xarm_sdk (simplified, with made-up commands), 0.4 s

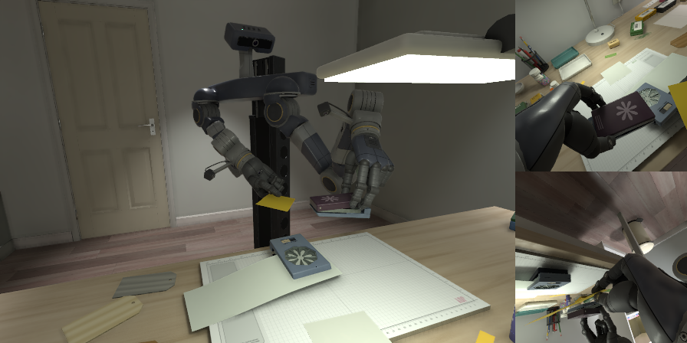R 356 383 832, 36 93 -10, -55 12 -82, 0, tips 13 43 124, 21 50 126, 6 45 63, -10 43 56, -22 42 51. L 342 564 856, 20 -20 -96, -73 -68 -1, 49, tips 15 -16 124, 24 -80 125, 6 -80 125, -10 -43 56, -22 -42 51. Camera 861 749 1024, -75 -63 -20, -64 77 -3
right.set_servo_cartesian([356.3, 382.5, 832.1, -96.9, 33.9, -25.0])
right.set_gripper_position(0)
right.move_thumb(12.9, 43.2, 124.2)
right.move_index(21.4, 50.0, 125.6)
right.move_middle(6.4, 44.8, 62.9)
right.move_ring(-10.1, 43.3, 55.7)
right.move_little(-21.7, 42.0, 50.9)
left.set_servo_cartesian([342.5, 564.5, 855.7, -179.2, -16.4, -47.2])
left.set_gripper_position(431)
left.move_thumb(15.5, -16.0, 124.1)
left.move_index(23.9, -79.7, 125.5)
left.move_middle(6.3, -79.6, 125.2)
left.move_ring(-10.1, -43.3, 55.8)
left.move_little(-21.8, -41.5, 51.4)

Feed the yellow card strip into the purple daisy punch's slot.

right.set_servo_cartesian([368.9, 376.5, 835.4, -97.4, 34.6, -26.7])
right.set_gripper_position(2)
right.move_thumb(16.3, 58.8, 118.7)
right.move_index(19.3, 35.4, 119.2)
right.move_middle(6.5, 44.8, 62.8)
right.move_ring(-10.2, 43.6, 55.5)
right.move_little(-21.2, 41.5, 51.4)
left.set_servo_cartesian([339.4, 534.5, 845.8, -179.3, -16.7, -55.1])
left.set_gripper_position(300)
left.move_thumb(20.5, -60.0, 108.1)
left.move_index(21.8, -56.1, 120.6)
left.move_middle(5.6, -56.7, 118.2)
left.move_ring(-10.2, -43.6, 55.6)
left.move_little(-21.1, -40.7, 52.1)
